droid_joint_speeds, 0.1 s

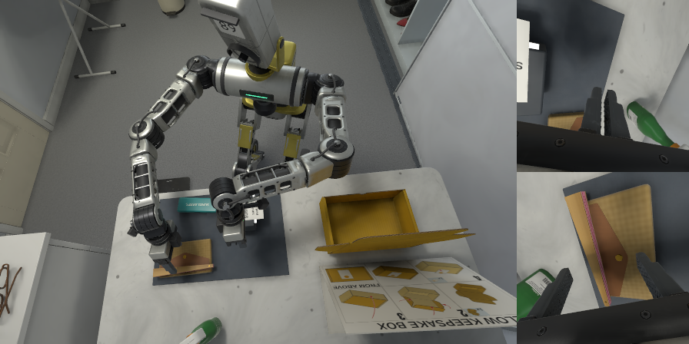R joints 91 19 -82 53 81 -76 -77, 660 -131 84, 35 14 -93, -87 -33 -38, 83. L joints 108 13 -95 72 83 -93 -12, 570 79 165, 36 20 -91, 86 32 40, 6. Torso joints 223. Base. Camera 644 212 910, -36 -18 -91, -26 96 -8

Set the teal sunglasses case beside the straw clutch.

[0.12, 0.38, -0.09, 0.88, 0.22, -0.55, 0.65, 0.20, 0.01, -0.01, 0.01, -0.02, 0.01, -0.01, -0.01, 0.93, -0.008, 0.000, 0.000, 0.00]
